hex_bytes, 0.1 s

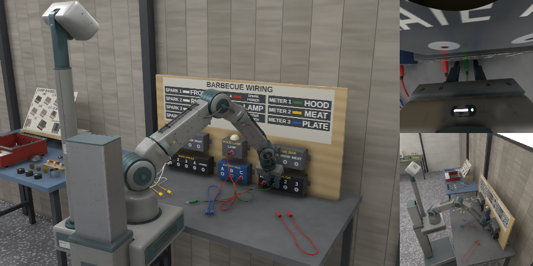R 323 723 1717, 25 88 41, 84 1 -55, 32. Camera 773, 0 27 96, 100 2 0

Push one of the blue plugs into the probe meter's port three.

8057FC7E5800800800B4F
